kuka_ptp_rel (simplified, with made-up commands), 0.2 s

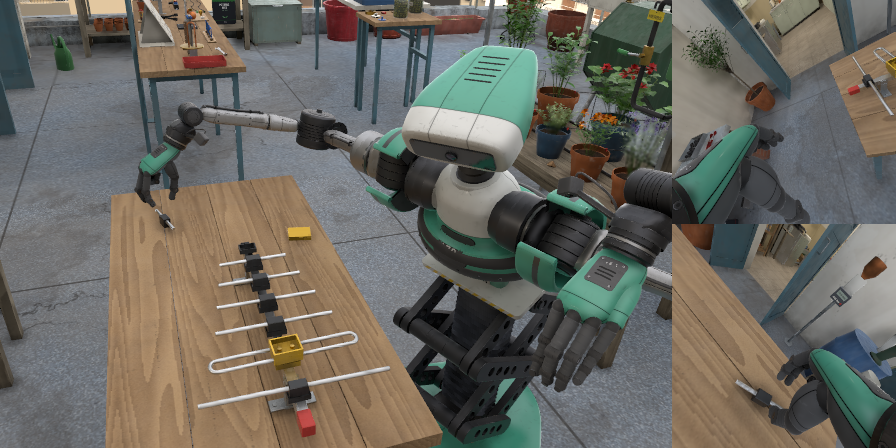R joints 118 94 -85 77 94 -67 -12, 518 -631 77, 0 0 -100, 100 -9 0, 37, tips 15 21 124, 24 73 126, 7 73 126, -10 40 66, -21 39 59. L joints 151 87 -84 111 94 -100 24, 451 390 263, 0 0 -100, -100 0 0, 96, tips 15 12 123, 21 -106 124, 4 -106 125, -13 -107 122, -28 -104 102. Torso joints 101. Base. Camera 1040 599 758, -58 -64 -51, -75 66 3

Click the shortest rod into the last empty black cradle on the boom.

R: PTP_REL {A1 -0.27, A2 0.15, A3 -0.20, A4 0.28, A5 0.09, A6 0.46, A7 0.11}
R: GRIP(37.4)
